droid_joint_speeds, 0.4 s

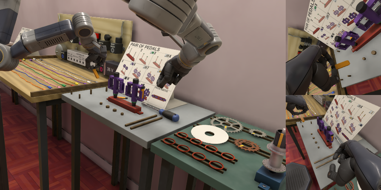R joints 93 72 -108 96 116 -60 -40, 354 -277 179, -30 36 -88, 78 63 0, 5, tips 17 33 106, 18 61 108, 7 43 74, -10 40 66, -22 39 60. L joints 56 -16 -102 110 -62 -93 26, 353 77 170, 2 45 -89, -99 -9 -7, 3, tips 18 -33 107, 18 -58 108, 6 -45 63, -10 -43 56, -22 -42 51. Torso joints 693. Base. Camera -272 -741 390, 73 61 -30, 66 -74 9

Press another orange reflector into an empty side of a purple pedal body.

[-0.01, 0.00, 0.00, 0.00, 0.00, 0.00, 0.01, 0.94, 0.000, 0.000, 0.000, 0.000, 0.000, 0.000, 0.000, 0.000, 0.000, 0.000, 0.000, 0.000, 0.000, 0.000, 0.000, 0.89, -0.67, -0.59, -0.95, -0.86, 0.27, -0.23, 1.00, -0.001, 0.007, 0.003, -0.001, -0.008, 0.004, 0.000, 0.000, 0.000, 0.000, 0.000, 0.000, 0.000, 0.000, 0.000, 0.000, 0.000, 0.000, 0.000]
